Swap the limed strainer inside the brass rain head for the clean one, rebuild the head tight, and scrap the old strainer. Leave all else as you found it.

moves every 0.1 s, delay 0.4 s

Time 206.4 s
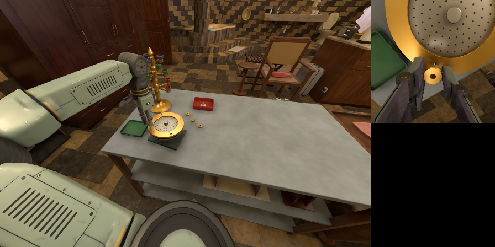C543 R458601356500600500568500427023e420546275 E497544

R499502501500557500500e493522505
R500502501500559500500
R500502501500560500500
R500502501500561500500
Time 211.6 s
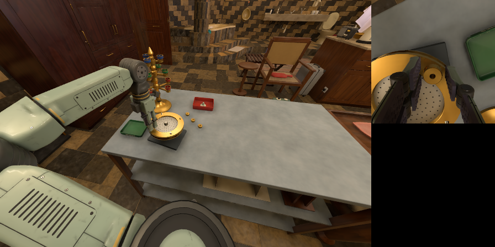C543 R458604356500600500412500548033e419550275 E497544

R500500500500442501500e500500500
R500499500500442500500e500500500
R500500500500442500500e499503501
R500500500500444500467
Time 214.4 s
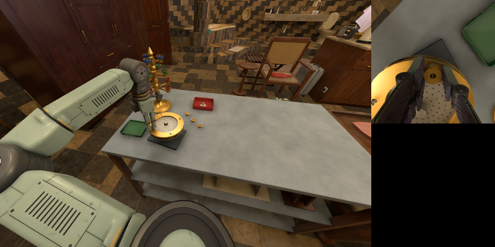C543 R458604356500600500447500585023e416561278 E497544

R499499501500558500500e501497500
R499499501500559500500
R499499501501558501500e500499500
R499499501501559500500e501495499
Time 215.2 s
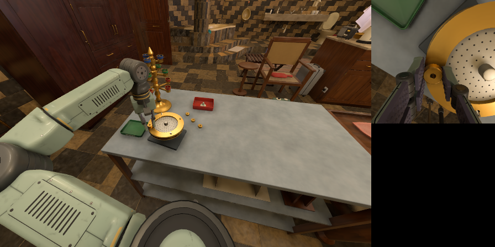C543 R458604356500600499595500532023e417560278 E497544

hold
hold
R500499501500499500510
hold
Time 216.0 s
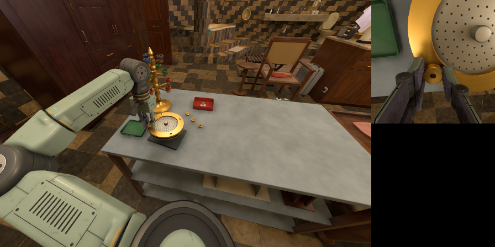C543 R458604356500600499595500469025e416563279 E497544

R500500500500453500500
R500500500500444500500e503482494
R500501500500440500500
R499500500500441500500
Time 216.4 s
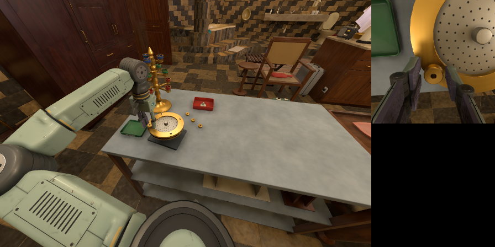C543 R458604356500600499597500476033e416562279 E497544

R500500500500440500500
R500500500500441500500
R500500500500440500500e501495498
R500500500500442500500
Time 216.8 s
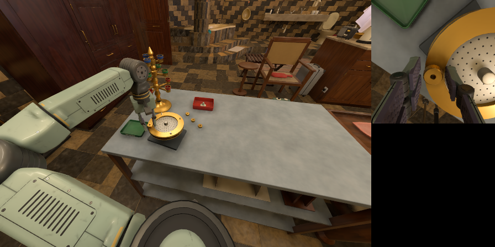C543 R458604356500600499582500557033e418556277 E497544

R500500500500441500500e500500500
R500499500500440501500e500499499
R500500500500441500500e499504501
R500500500500441500500e500499499
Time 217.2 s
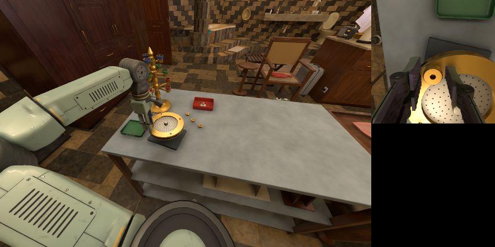C543 R458604357501600500507500600033e419550275 E497544

R500500500500440500500e499503500
R500500500500441501500e500500500
R500500500500440500500e500500500
R500500500500442500500e500499499
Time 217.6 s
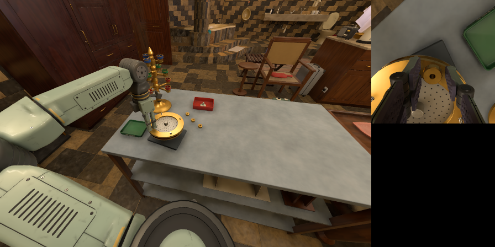C543 R458604356501600500426501567033e419550275 E497544

R500500500500441500500e499502500
R500500500500440500500e500500500
R500500500500441500500e500501501
R500500500500441501500e500501501
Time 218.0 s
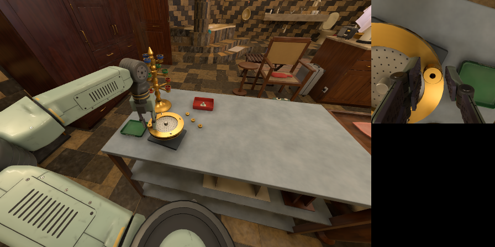C543 R458604356500600500401500484033e419550275 E497544

R500500500500445500467
R500500500500466500500
hold
hold
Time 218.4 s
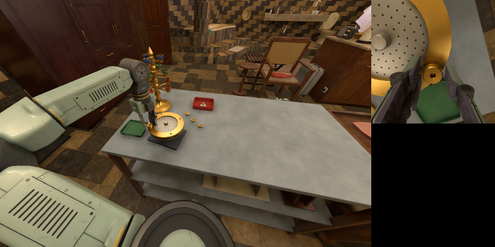C543 R458604356500600500451500413033e419550275 E497544

R500500501500500500500
hold
hold
hold
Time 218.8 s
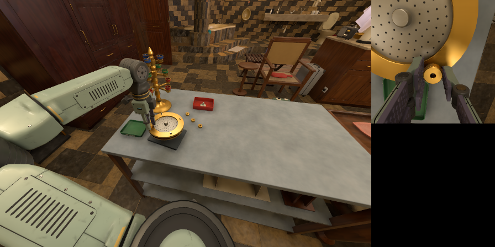C543 R458604356500600500491500400024e420548275 E497544

R500500501500504500500
R500500501500525500500
R500500501500548500500
R500500501500559500500
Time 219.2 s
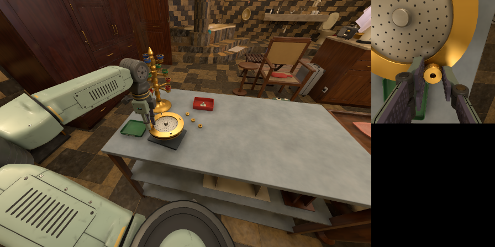C543 R458604356500600500491500400023e420548275 E497544

R500500500500560499500
R500500500500560499500
R500500500500558499500
R500500500500559499500e498508502
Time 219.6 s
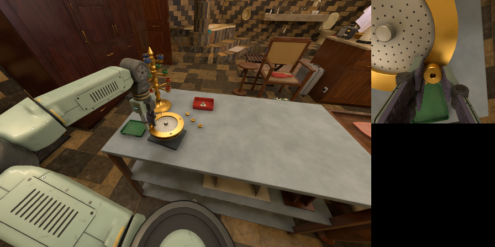C543 R458604356499600500446500416023e419551276 E497544

R500500500500559499500e499503500
R500500500500559499500
R500500500500559500500e500499499
R499500500500560500500
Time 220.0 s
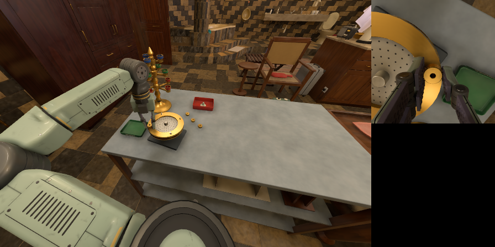C543 R458604356500600500401500490023e417559278 E497544

R499500500500559500500e500499499
R499500500500558500500e501496499
R499500500499559500500
R499500500499559500500e500498499
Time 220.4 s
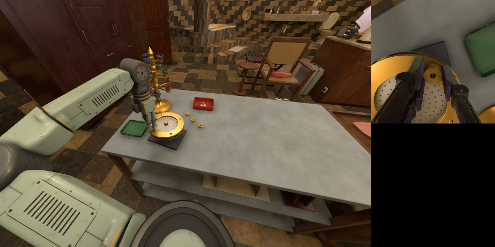C543 R458604356500600500430500572023e417560278 E497544

R499500500500559500500
R499500500500559500500e500501501
R499500501500559500500e501495499
R499500501500558500500
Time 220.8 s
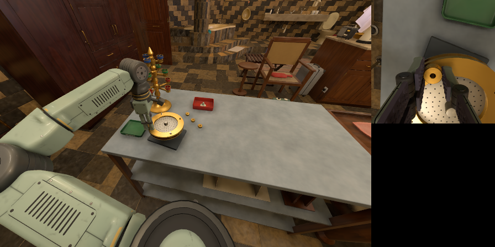C543 R458604356500600500512500599023e416560278 E497544

R499500501500560500500e500498499
R499499501501560500500e500497498
R499499501501556500500
R499499501501533500500
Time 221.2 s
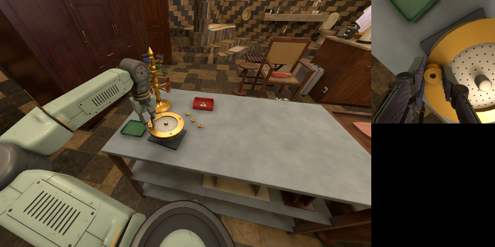C543 R458604356501600499585500553023e417559278 E497544

R499499501501511500500
hold
hold
R499499501500499501510
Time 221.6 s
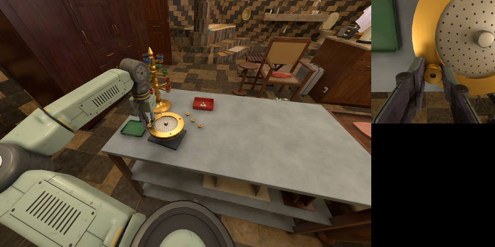C543 R458604356500600499596499473023e417561278 E497544

hold
hold
R500500500501500500500
R501500500501496500500
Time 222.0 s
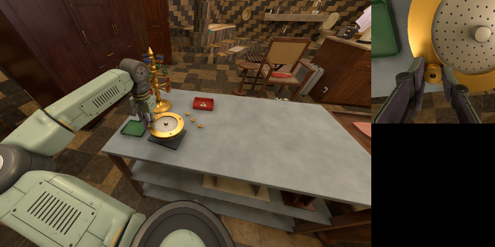C543 R458604356500600499595499468023e416562278 E497544

R501500500500475500500
R500501500500453500500
R500501500500443500500
R500500500500440500500
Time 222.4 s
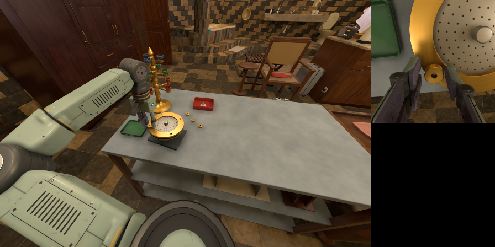C543 R458604356500600500595500469033e416561279 E497544

R500500500500441500500e505480494
R500500500500441500500
R500499500501441500500e502493498
R500500500501440500500e500498498
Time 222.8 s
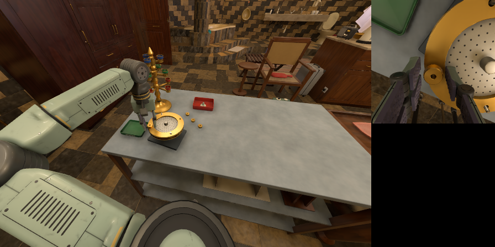C543 R458604356500600500593500538033e417557277 E497544

R500501500500440500500e500499499
R500500500500442500500e500500500
R500500500500442500500e499501499
R500500500500441500500e499501499
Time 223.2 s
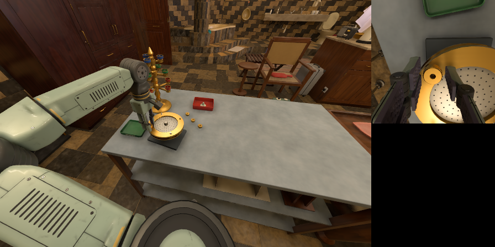C543 R458604356500600500528500596033e419551276 E497544

R500500500500442500500e500501501
R500500500500441500500e499502500
R500500500500440500500e501496498
R500500500500442500500e500500499
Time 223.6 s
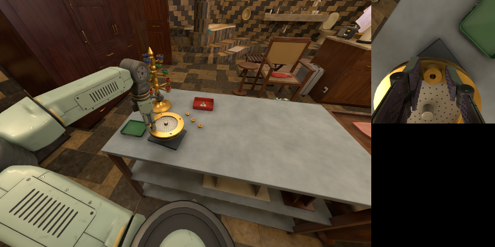C543 R458604356500600500443500582033e419550275 E497544

R500499500500441500500e501499501
R500500500500440500500e499503501
R500500500500440501500
R500500500500442501500e500500500
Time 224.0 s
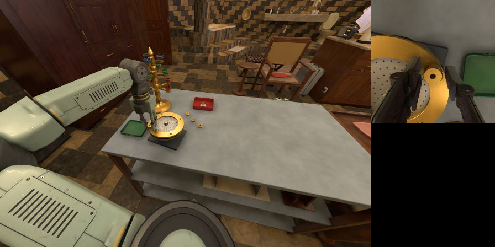C543 R458604356500600500400500507033e419550275 E497544

R500499500500440500500e500500500
R500501500500445500467e498506501
R499500500500466500500
R500500500500488500500e498505501
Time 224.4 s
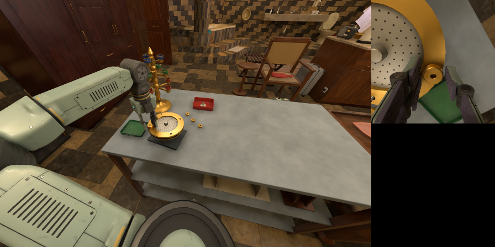C543 R458604356500600500433500426033e419549275 E497544

hold
hold
hold
hold
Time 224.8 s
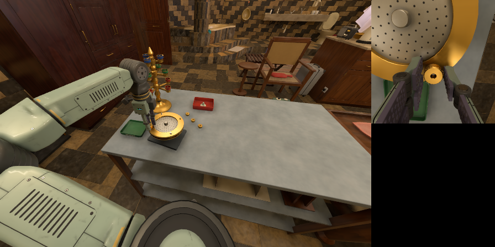C543 R458604356500600500491500400025e419551275 E497544

hold
R500500501500504500500
R500500501500525500500
R500500501500547500500
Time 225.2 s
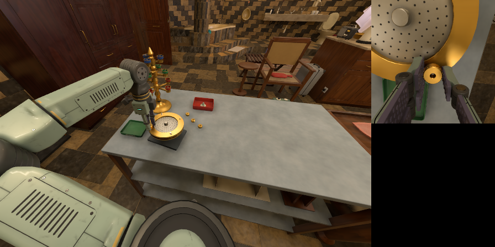C543 R458605356500600500491500400023e418552276 E497544

R500500501500558500500
R501500500500560500500
R500500500500560500500e498511503
R500500500500559499500e499503499
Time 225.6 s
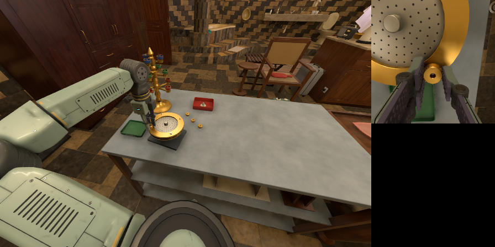C543 R458605356500600500466500406023e418553276 E497544

R500500500500560500500
R500500500500560500500e500499499
R500499500500559500500
R500499500500559500500e500502501
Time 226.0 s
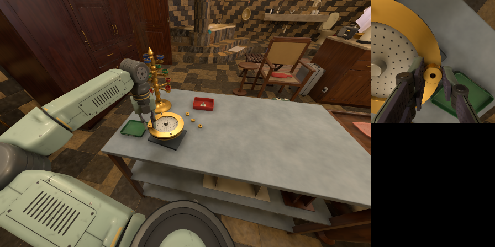C543 R458605356500600500405500468023e417559278 E497544

R499499500500559500500e501496499
R499499500500560500500
R499499500500559500500e500499500
R499499500500559500500e501496500
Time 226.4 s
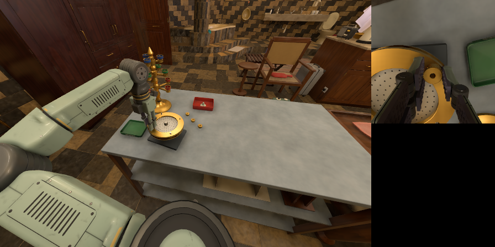C543 R458604356500600500415500553023e417560278 E497544

R499499500500559501500
R499499500500559501500e501497500
R499499500500559500500
R498499501500559500500e501496500
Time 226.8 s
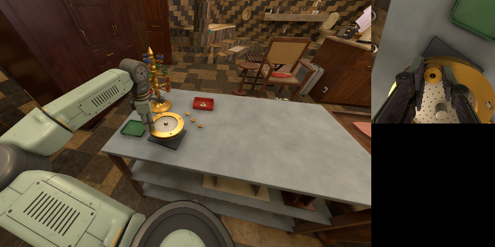C543 R458605356501600500490500599023e417560278 E497544

R498499501500560500500e501496500
R499499501500559500500
R499499501501558500500
R499499501501556500500
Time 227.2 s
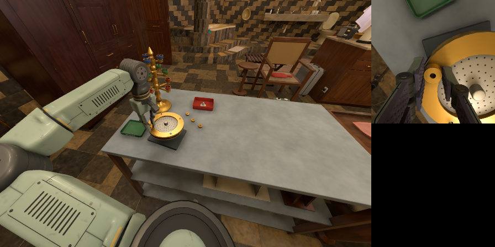C543 R458604356500600500571500570023e416560278 E497544

R499499501501535500500
hold
hold
hold
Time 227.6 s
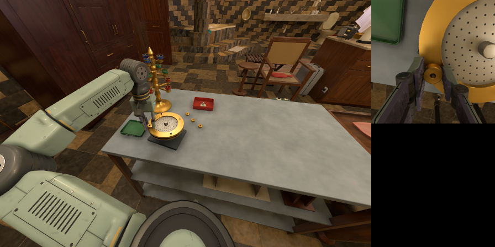C543 R458605356500600499599500489023e416562279 E497544

R499499502500500500510
hold
R500499501
hold
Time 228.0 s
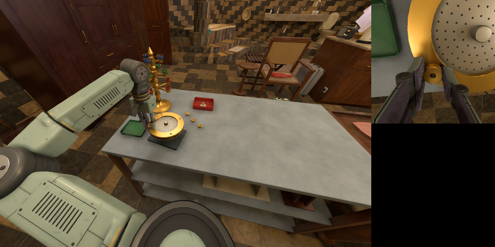C543 R458605356500600499595500469023e416565279 E497544

R500500500501486500500
R500500500501462500500
R500501499500446500500e502483494
R500501499500442500500
